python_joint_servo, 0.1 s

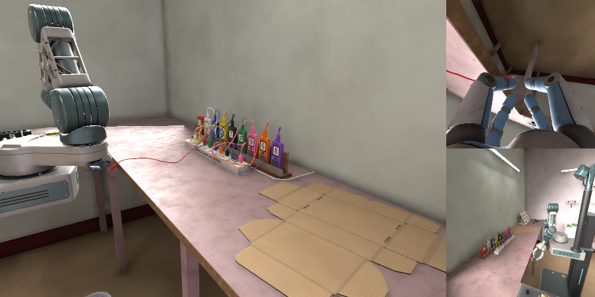R joints 36 -134 29 144 26 -18 -28, 290 254 14, 36 46 -81, -64 75 14, 30, tips 0 -25 157, 24 0 157, 0 24 157, -25 0 158. Torso joints 575. Base. Camera 77 -921 416, 54 79 -30, 83 -56 1
arm.servo_j([0.625, -2.333, 0.508, 2.509, 0.459, -0.306, -0.483])
arm.gripper.move(0.030)
arm.move_thumb(0.000, -0.025, 0.157)
arm.move_index(0.024, 0.000, 0.157)
arm.move_middle(0.000, 0.024, 0.157)
arm.move_ring(-0.025, 0.000, 0.158)
torso.move(0.575)
base.move(0.000, 0.000, 0.000)

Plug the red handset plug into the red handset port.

arm.servo_j([0.675, -2.312, 0.563, 2.494, 0.460, -0.401, -0.521])
arm.move_index(0.025, 0.000, 0.157)
arm.move_ring(-0.025, 0.000, 0.157)
